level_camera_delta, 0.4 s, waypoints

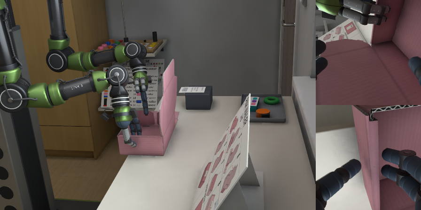R -129 608 1239, 21 95 23, 19 -27 95, 24, tips 0 -18 145, 12 25 145, -12 23 147. L -95 517 1385, 8 38 -92, 7 92 39, 102, tips 0 60 146, 12 -59 147, -12 -59 147. Base. Camera 1390, -3 36 93, 100 8 0

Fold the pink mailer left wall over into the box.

R513447531508499502508t500492500i500500501m500501500 L479505602492499501502t500501500i500499500m500499500
